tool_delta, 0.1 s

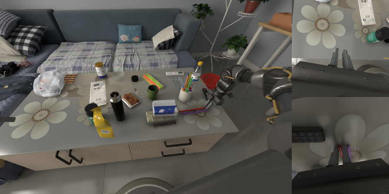R 432 633 523, -21 98 -4, 17 0 -99, 12. L -578 413 273, 3 87 50, 100 0 -6, 14. Base. Camera 1098, 0 71 70, 100 0 0

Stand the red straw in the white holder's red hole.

R500500500500500500497 B500500500
